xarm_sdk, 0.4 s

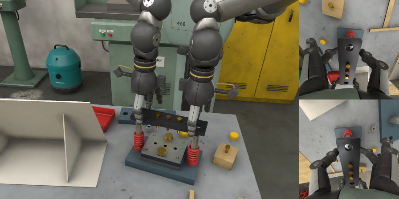R 591 -44 167, 0 -1 -100, -100 0 0, 49, tips 0 -35 145, 23 84 143, 0 33 147, -23 84 143. L 591 107 168, 0 -1 -100, 100 0 0, 49, tips 0 34 145, 23 -87 141, 0 -33 147, -23 -90 139. Base. Camera 1183 178 610, -80 -28 -53, -34 94 2
right.set_servo_cartesian([591.1, -44.2, 167.0, -179.8, -0.4, -89.9])
right.set_gripper_position(333)
right.move_thumb(0.0, -34.5, 144.8)
right.move_index(23.0, 84.3, 142.6)
right.move_middle(0.0, 32.6, 146.6)
right.move_ring(-23.0, 83.7, 142.8)
left.set_servo_cartesian([591.0, 106.5, 168.2, 179.9, 0.3, 90.2])
left.set_gripper_position(333)
left.move_thumb(0.0, 34.2, 144.7)
left.move_index(23.0, -87.1, 141.3)
left.move_middle(0.0, -32.9, 146.6)
left.move_ring(-23.0, -90.0, 139.4)
base.move(0.0, 0.0, 0.0)

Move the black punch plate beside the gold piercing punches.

right.set_servo_cartesian([536.4, -1.2, 151.1, -179.9, -0.9, -84.2])
right.set_gripper_position(235)
right.move_thumb(0.0, -10.1, 137.8)
right.move_index(23.0, 83.9, 142.8)
right.move_middle(0.0, -3.6, 134.1)
right.move_ring(-23.0, 78.9, 145.0)
left.set_servo_cartesian([520.7, 149.6, 152.9, 179.8, 0.3, 96.3])
left.set_gripper_position(235)
left.move_thumb(0.0, 10.1, 137.9)
left.move_index(23.0, -90.5, 139.0)
left.move_middle(0.0, 3.6, 133.9)
left.move_ring(-23.0, -89.8, 139.7)
base.move(0.0, -0.1, 0.0)
